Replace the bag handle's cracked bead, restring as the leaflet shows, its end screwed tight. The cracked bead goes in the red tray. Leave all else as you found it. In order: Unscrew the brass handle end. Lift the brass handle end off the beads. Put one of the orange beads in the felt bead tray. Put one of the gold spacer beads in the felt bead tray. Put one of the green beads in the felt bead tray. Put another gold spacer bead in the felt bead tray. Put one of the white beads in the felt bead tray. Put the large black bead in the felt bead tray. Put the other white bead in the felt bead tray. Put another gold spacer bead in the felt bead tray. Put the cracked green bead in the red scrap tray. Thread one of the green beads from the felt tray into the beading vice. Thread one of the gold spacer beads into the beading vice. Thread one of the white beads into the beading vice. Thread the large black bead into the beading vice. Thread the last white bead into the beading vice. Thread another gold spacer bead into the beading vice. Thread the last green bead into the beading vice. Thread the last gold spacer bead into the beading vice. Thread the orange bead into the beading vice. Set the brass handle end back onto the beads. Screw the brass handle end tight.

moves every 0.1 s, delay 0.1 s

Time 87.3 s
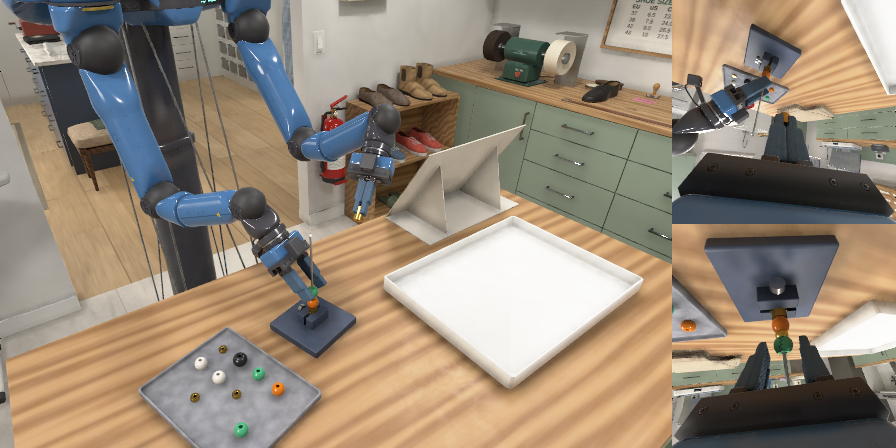C531 R489658435560573468547500588042e389635497 L512625463475567430594500466005e476620554

hold
hold
hold
hold
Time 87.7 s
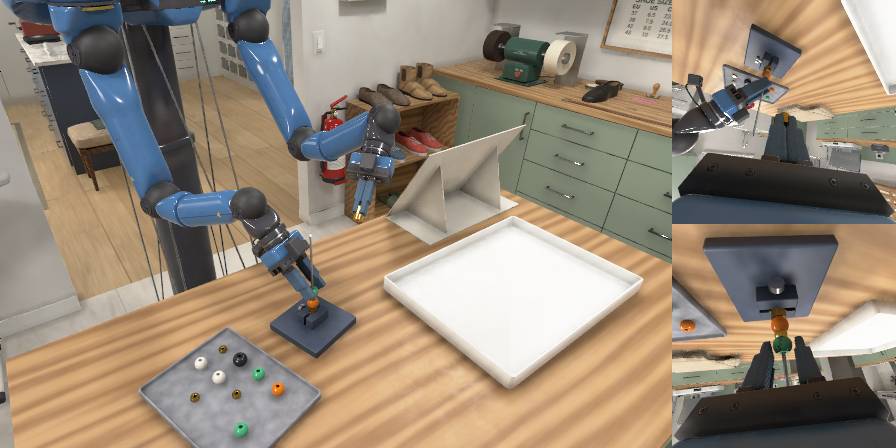C531 R489658435560573468547500588025e389635497 L512625463475567430594500466005e476620554

hold
R499491500
R500481500500500500492
R500469500
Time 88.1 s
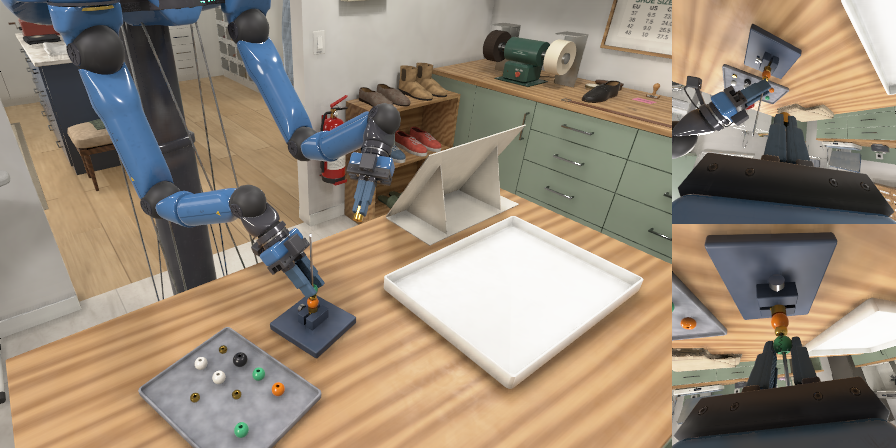C531 R489655435560573468547500588023e390635497 L512625463475567430594500466005e476620554

R500460500
R500456500
R500456500
R500456500
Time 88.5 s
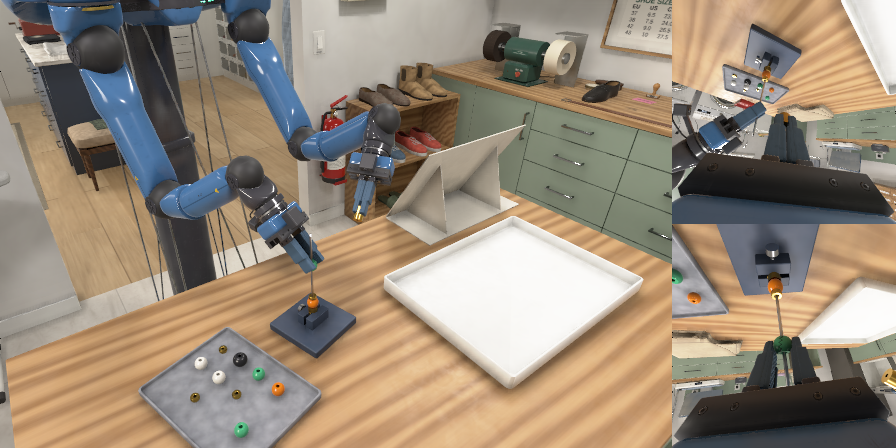C531 R489638435560573468547500588023e394633494 L512625463475567430594500466005e476620554

R500456500
R500456500
R498459498500501501500
R486474484501503501500
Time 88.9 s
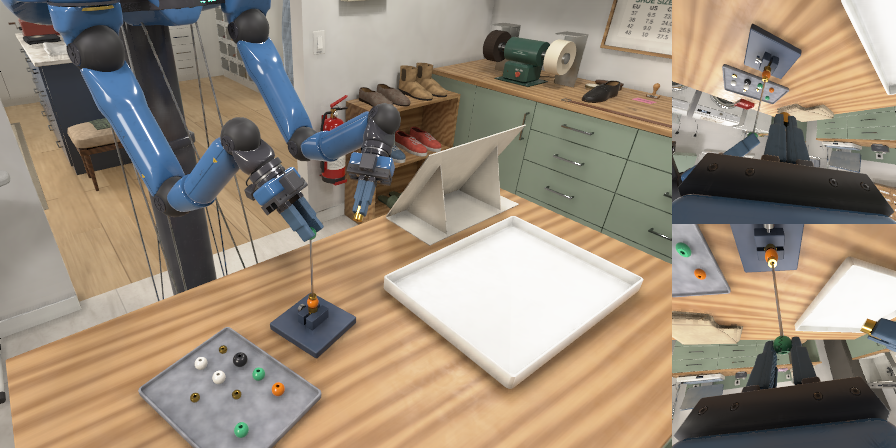C531 R489618435560573468548500588023e402629488 L512625463475567430594500466005e476620554

R473492469501506501500
R467506461501508501500
R465515460502509502500
R465520460502509502500
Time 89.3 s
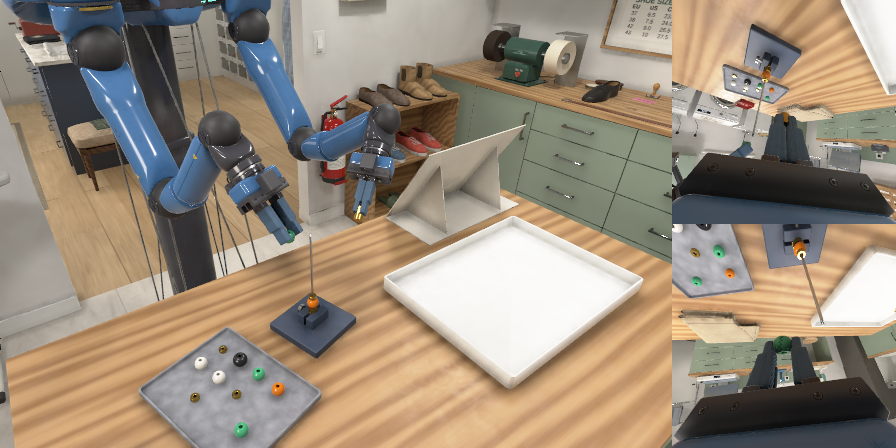C531 R478616421555575464556499583023e402626482 L512625463475567430594500466005e476620554

R465521461501510502500
R466521462500511502500
R466521462500511502500
R466521462501511501500
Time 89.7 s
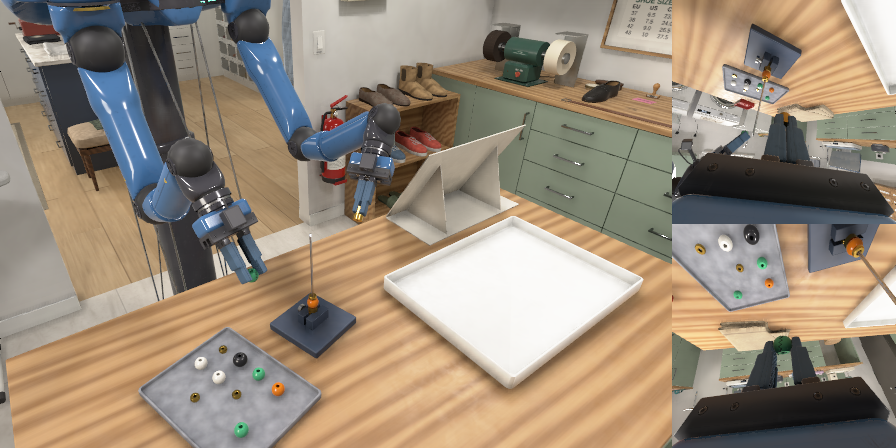C531 R463626404547577457568499573023e395628479 L512625463475567430594500466005e476620554

R465521461501511501500
R465521461500511501500
R465520461499512501500
R466520461499512501500
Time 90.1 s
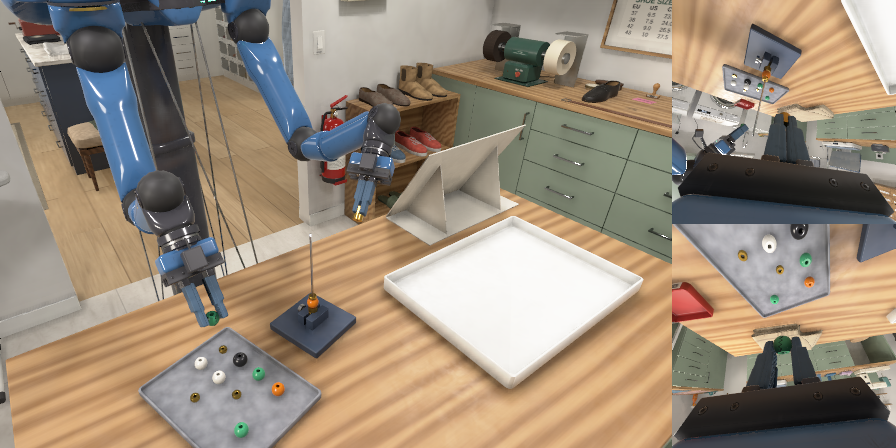C531 R447636386538578451579500561023e389628475 L512625463475567430594500466005e476620554

R466520462499512500500
R466520462499512500500
R465520461498511500500
R465520461498511500500
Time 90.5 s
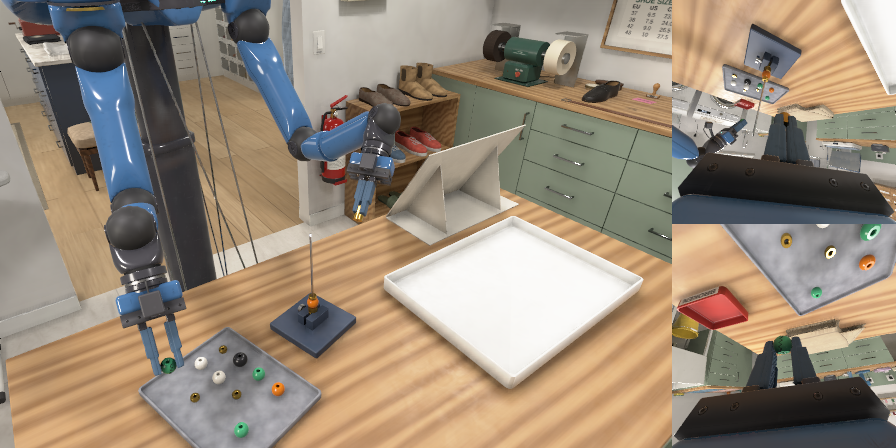C531 R432645368528578444589501546023e385627470 L512625463475567430594500466005e476620554

R466520461498511499500
R466520462498511499500
R466519462497510500500
R468521463497509500500
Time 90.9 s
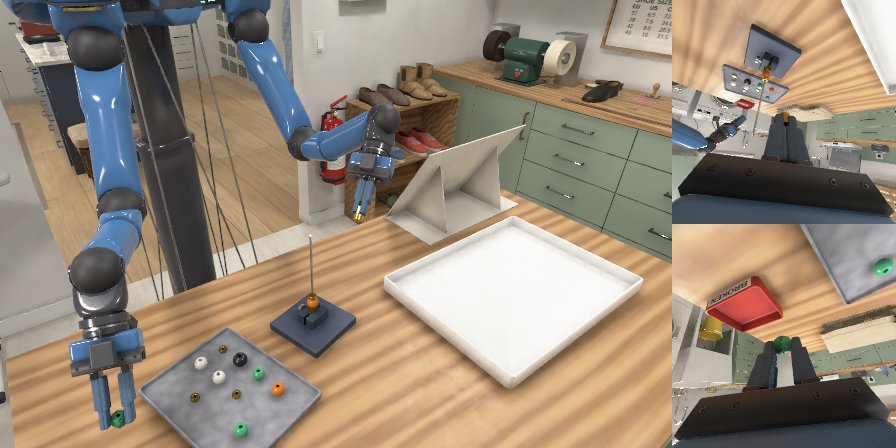C531 R417654351519576438595501531023e382624463 L512625463475567430594500466005e476620554

R471523467497509499500
R481521479497509499500
R492517491498507499500
R499510498498504499504
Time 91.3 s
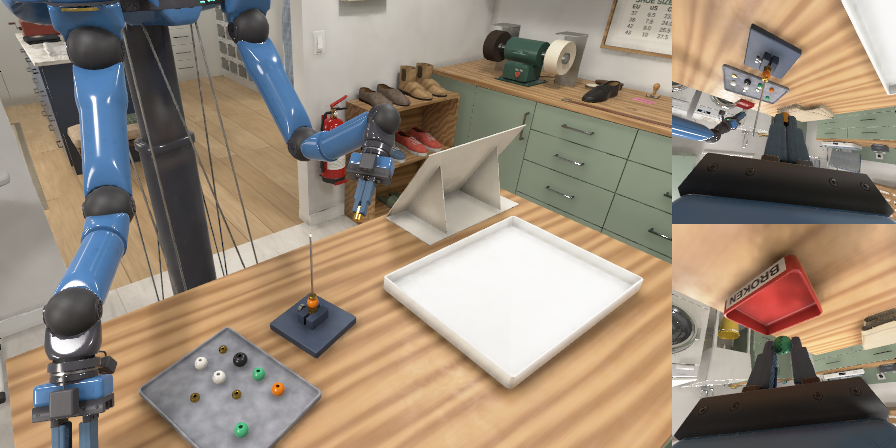C531 R407664339512574434598500518023e380618456 L512625463475567430594500466005e476620554

R500504500
R500502500
hold
hold
